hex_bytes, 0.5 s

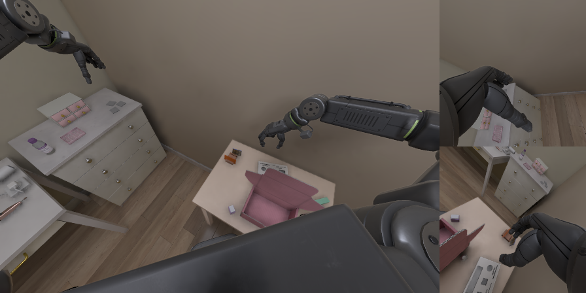R 202 467 345, 10 98 -15, -92 15 36, 43, tips 13 11 104, 20 67 105, 5 67 105, -8 34 56, -18 33 50. L -429 261 503, 0 100 0, 4 0 -100, 81, tips 13 10 103, 18 -89 104, 3 -90 105, -11 -90 102, -24 -88 86. Base. Head -15 54. Camera 1560, 0 81 59, 100 0 0

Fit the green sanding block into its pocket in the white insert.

7F9648A628AA7DC3807568008008008008008008008008008008008008008008008047FE800800800800000800800800800800800800800800800800800800800800800800800800800
